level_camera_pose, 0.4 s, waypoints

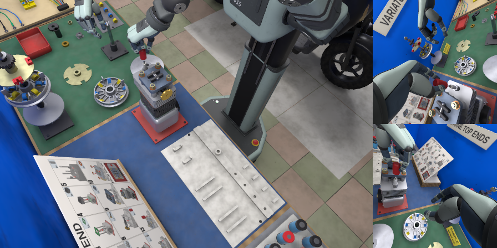R -238 577 636, 33 94 -8, -23 0 -97, 14, tips 12 21 104, 13 58 105, 5 37 62, -9 34 55. L -108 578 562, 0 100 0, 99 0 13, 7, tips 13 -25 104, 13 -51 106, 5 -38 53, -9 -36 47. Base. Camera 880, 3 88 48, 100 -4 0
R441644409533594492477500403014t500500500i500500500m500500500r500500500 L473645390500600500599500513007t500500500i500500500m500500500r500500500 B500500500

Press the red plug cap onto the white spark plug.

Ri501500500m500500499 L473645390500600500599500512000t501488496i501511497
